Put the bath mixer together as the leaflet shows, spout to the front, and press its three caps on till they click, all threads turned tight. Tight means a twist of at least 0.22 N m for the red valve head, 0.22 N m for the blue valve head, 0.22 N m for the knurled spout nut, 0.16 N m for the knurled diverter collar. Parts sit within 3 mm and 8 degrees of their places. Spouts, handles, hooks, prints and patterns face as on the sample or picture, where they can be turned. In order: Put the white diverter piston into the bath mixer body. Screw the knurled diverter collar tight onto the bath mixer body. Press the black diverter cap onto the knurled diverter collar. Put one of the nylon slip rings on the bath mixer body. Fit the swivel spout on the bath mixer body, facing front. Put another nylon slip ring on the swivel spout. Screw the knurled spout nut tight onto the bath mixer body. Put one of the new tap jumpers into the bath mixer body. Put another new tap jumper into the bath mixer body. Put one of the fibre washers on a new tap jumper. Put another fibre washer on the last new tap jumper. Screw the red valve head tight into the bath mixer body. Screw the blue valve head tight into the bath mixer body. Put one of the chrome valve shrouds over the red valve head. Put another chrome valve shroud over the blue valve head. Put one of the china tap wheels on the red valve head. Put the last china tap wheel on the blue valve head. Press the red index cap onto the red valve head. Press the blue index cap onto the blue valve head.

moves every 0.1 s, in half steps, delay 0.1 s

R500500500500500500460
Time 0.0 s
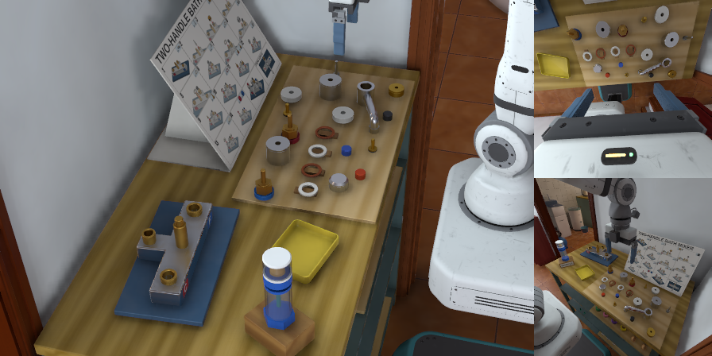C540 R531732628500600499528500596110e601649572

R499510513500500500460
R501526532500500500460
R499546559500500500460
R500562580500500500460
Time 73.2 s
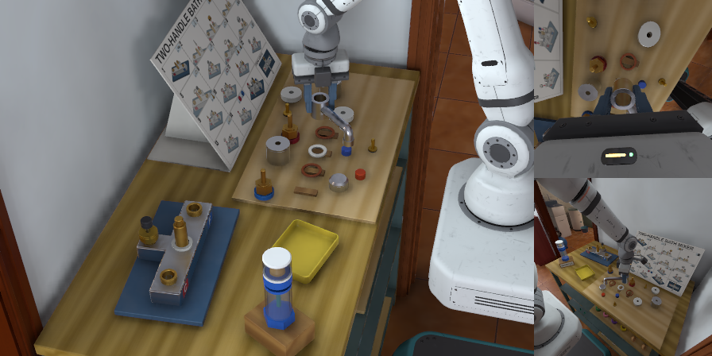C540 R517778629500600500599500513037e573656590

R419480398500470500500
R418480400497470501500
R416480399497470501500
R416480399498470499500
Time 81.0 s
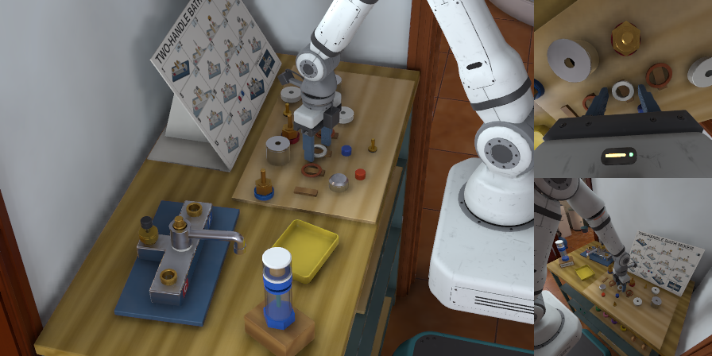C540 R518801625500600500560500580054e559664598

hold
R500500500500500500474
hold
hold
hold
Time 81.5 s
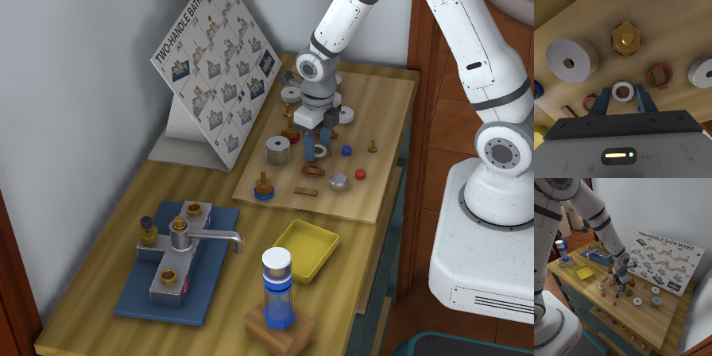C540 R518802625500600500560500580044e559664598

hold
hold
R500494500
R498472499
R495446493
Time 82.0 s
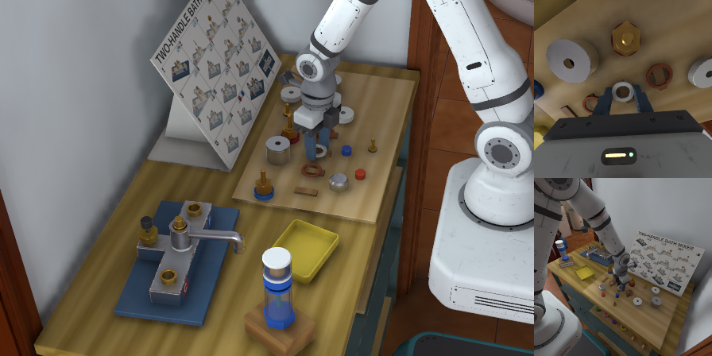C540 R517801625500600500560500580039e559664598

R476426473
R457420449
R437434429
R427454417
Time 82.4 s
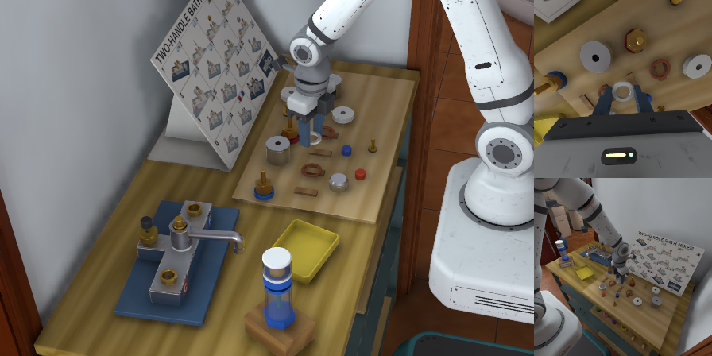C540 R513788619500600500560500580039e566659590

R422470409
R420476408
R420476408499500502500
R420476408
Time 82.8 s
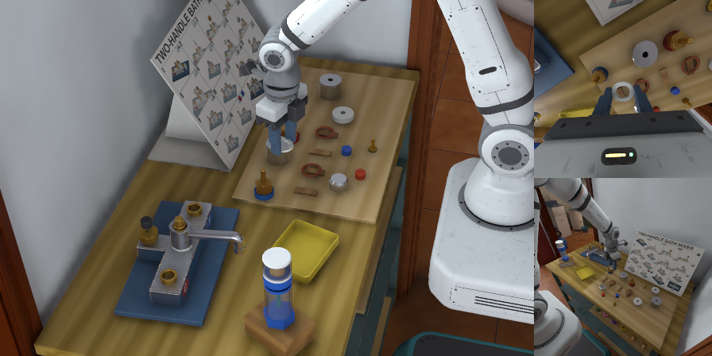C540 R497780602501600500560499580039e563658582

R421474406
R419476407
R419476407
R420476408
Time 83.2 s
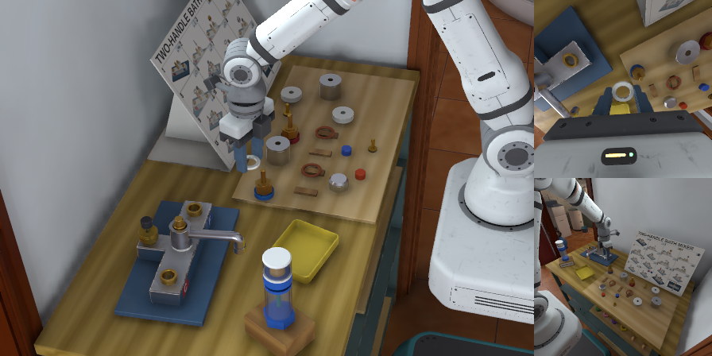C540 R481775583500600501560499580039e556661575

R420476408
R420478408
R420488408
R425498413
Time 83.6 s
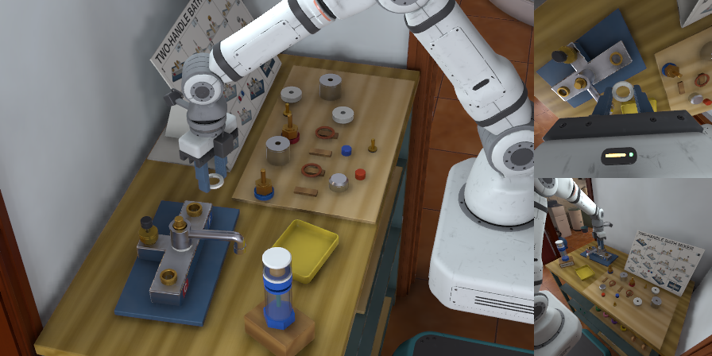C540 R464770564500600500560499580039e546667567

R442512431
R462520454
R482516479
hold
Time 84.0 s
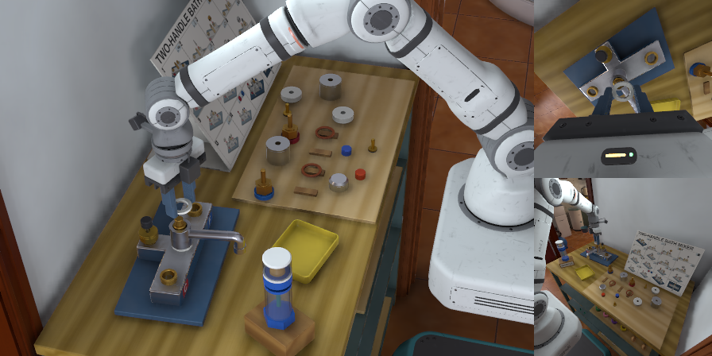C540 R452772549501600500560499580039e536675560

R500500500
hold
R500502500
R501512503
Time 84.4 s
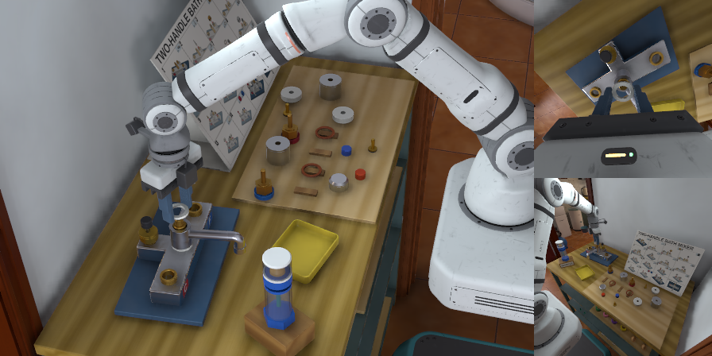C540 R451773548500600500560500580039e535676560

R501522503
R499530502
R500530500
R500526500
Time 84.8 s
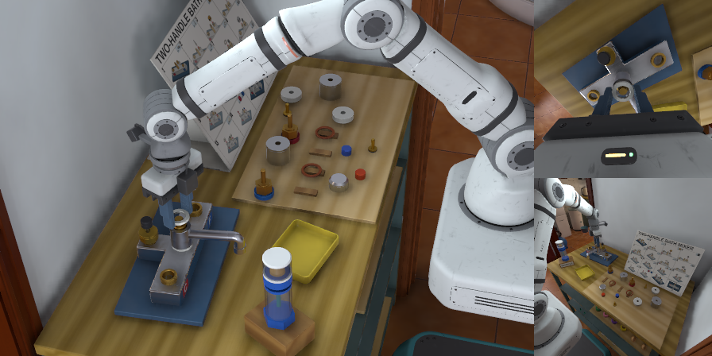C540 R451778548500600500560500580039e534677560

R500518500
hold
hold
R502500501
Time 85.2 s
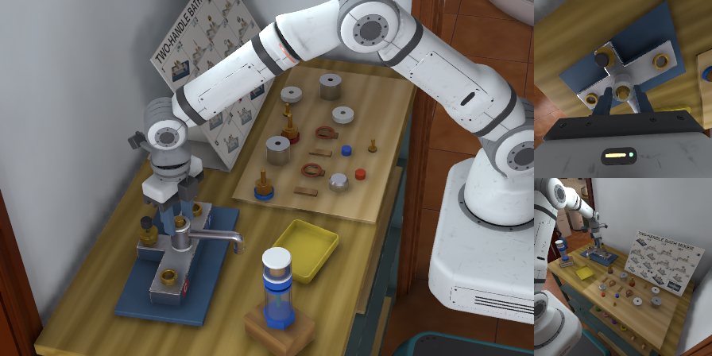C540 R451781548500600500560500580039e533679560

hold
R500500500500500500513
hold
hold
hold
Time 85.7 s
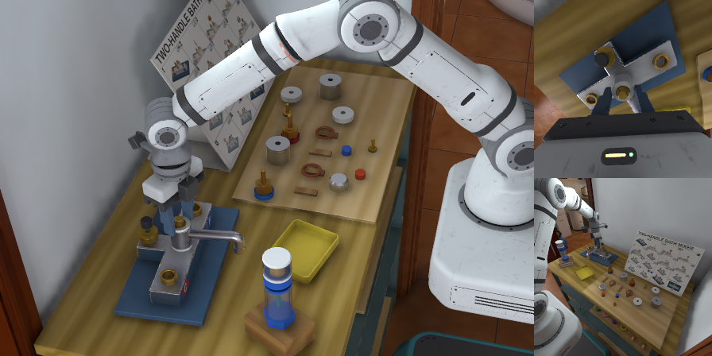C540 R451781548500600500560500580045e533679560

hold
hold
R502496501
R502472501500498500500
R509448505500490500500
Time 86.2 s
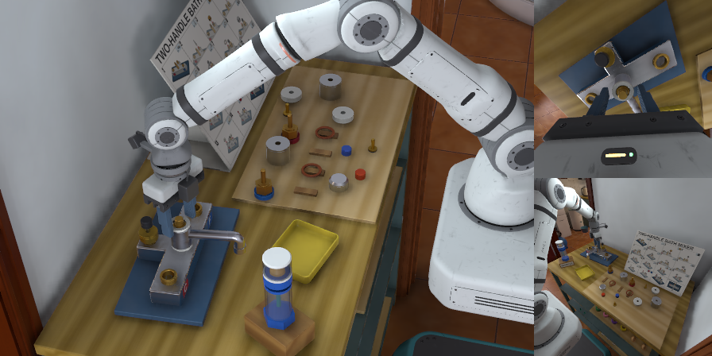C540 R451780548500600500560500580052e533679560

R541446525500468500500
R576464549500446500500
R599486566500436500500
R604504569500434500500
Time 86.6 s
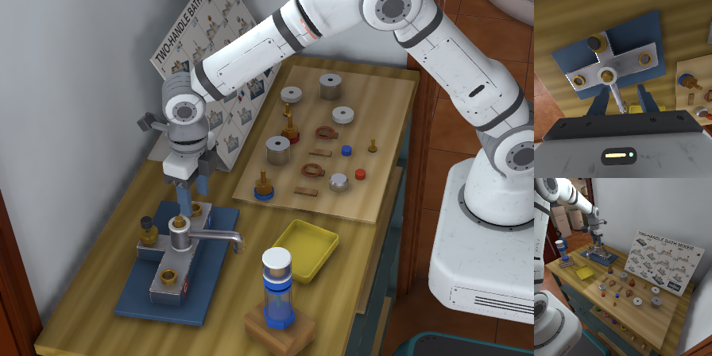C540 R461771555500600500536500593052e542671563

R607516568501432498500
R606516570501430498500
R606516570501432498500
R606516570501432498500
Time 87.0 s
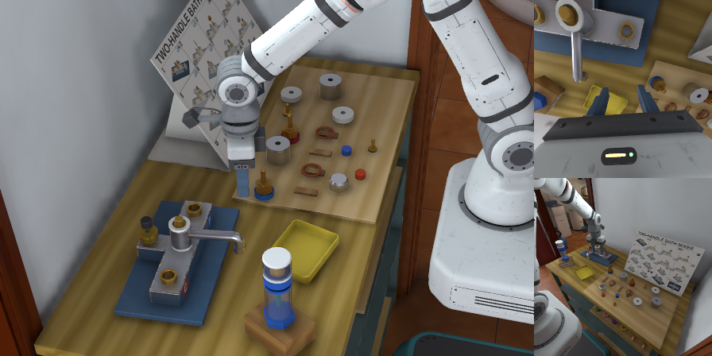C540 R483774569500600499489501599052e556661569

R606518570501432498500
R604518569503432499500
R604524569503432499500
R601530565501432498500
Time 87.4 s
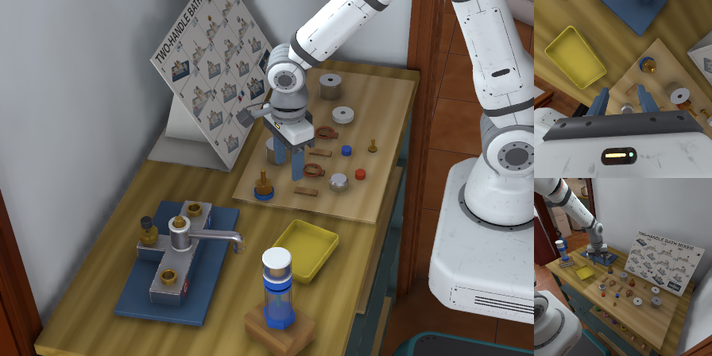C540 R505778583500600500444500583052e570655574

R596546562501432498500
R586556556501434498500
R564558542501446498500
R540548527500462500500
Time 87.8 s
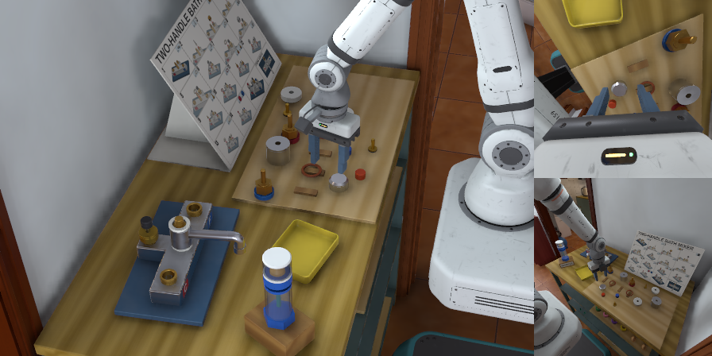C540 R524787596500600499413500549052e576653578

R518528512502480501500
R506510506
hold
R500500500
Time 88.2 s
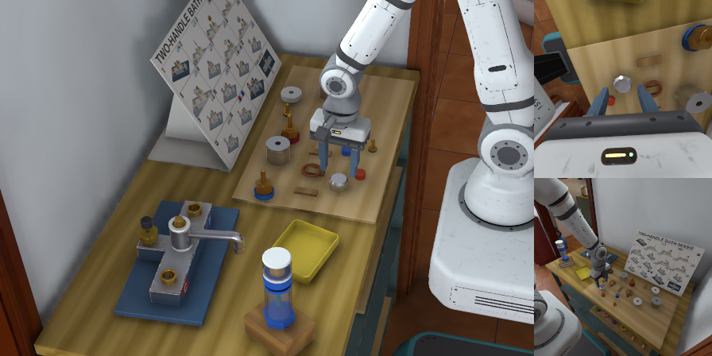C540 R527793598500600500407500537052e573654581

R500502500
R500520500
R500540500
R500548500
R500542500
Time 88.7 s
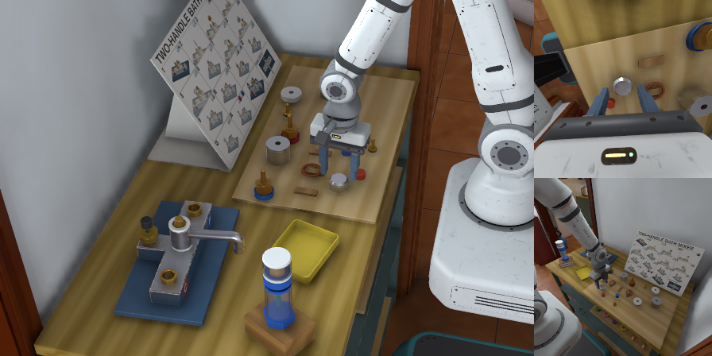C540 R527797598500600500407500537052e569656583

R500524500
hold
R500500500500498500500
hold
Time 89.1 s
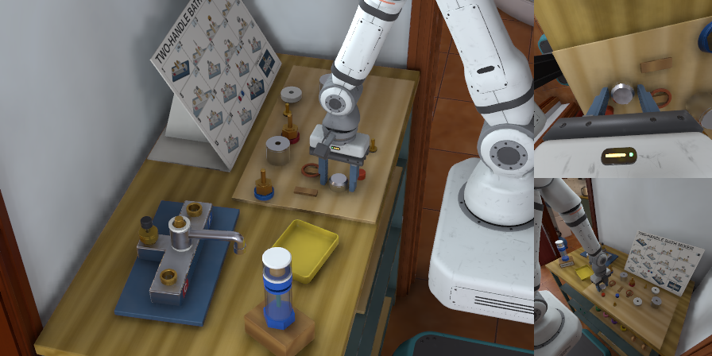C540 R527802598500600500407500537052e563659585

hold
R500498500500500500477
R500498500
hold
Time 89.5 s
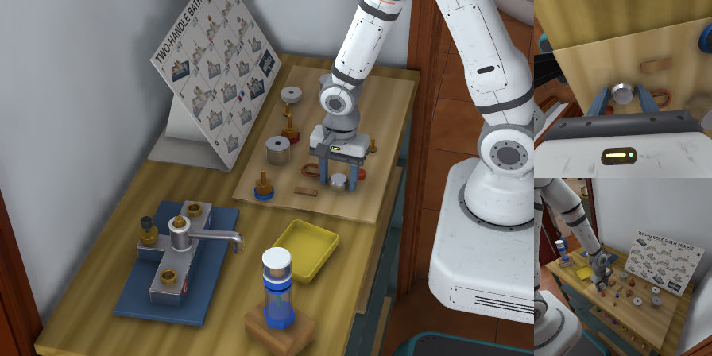C540 R527802598500600500407500536051e563659585

hold
hold
hold
R498496499
R493476496500492500500
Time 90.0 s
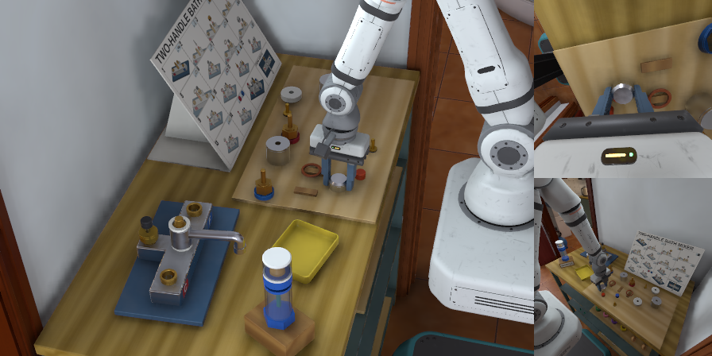C540 R527802598500600500407500536039e563659585

R485452490500480500500
R458438472500460500500
R430438452500444500500
R407446440500434500500
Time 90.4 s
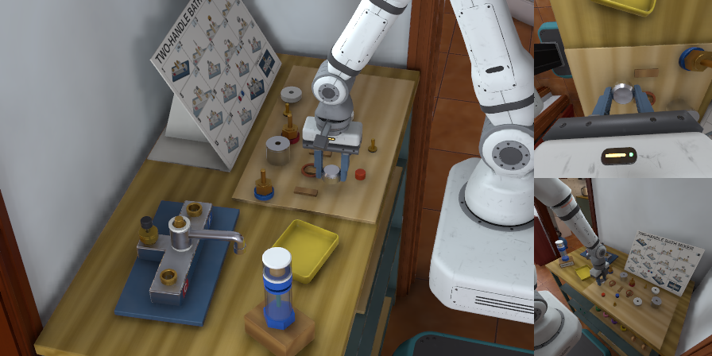C540 R521793594500600500402500517039e569656581

R403456435500432500500
R400460436498432499500
R399462435498432499500
R399462435499434502500
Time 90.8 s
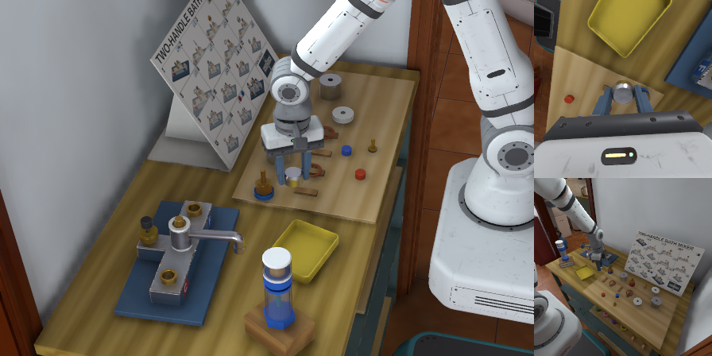C540 R501783581501600500405501469039e566657575

R401462434499434502500
R403462435500434500500
R400462436500432500500
R400464436499432502500
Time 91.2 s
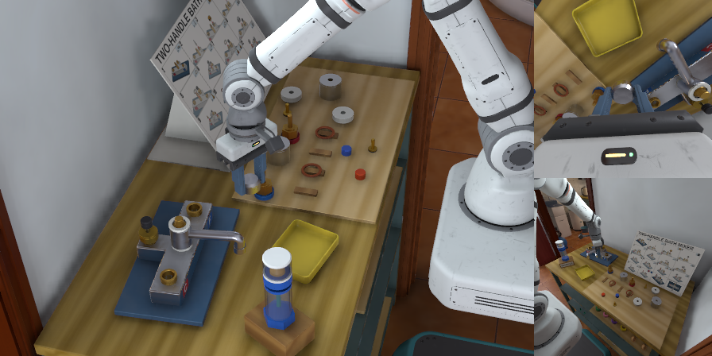C540 R481776568501600501430501429039e557661569

R401466434499434502500
R401474434499434502500
R404484438500436500500
R424504451500448500500
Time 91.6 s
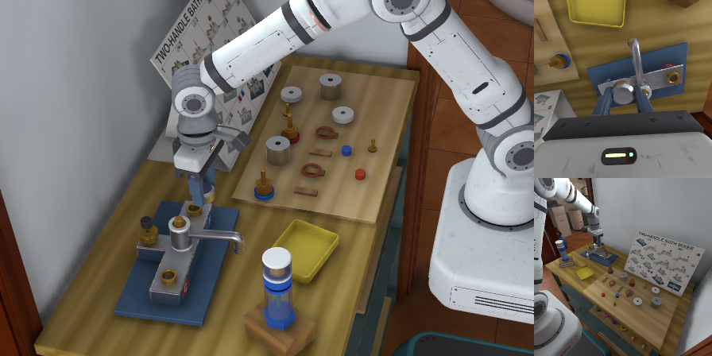C540 R460770554500600500471500404039e545668564

R448516467499464502500
R475514484499482502500
hold
hold
